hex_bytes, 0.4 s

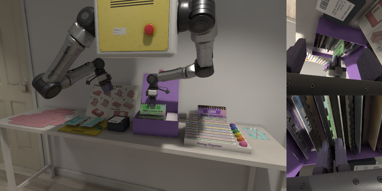R 67 286 1115, -1 100 0, -18 0 -98, 8. L -222 179 1065, 39 92 -1, 3 0 100, 94. Base. Camera 1253, 0 20 98, 100 0 0

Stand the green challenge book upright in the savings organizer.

BC37FC61E7FE80F847FFD800800800800800800011800800800
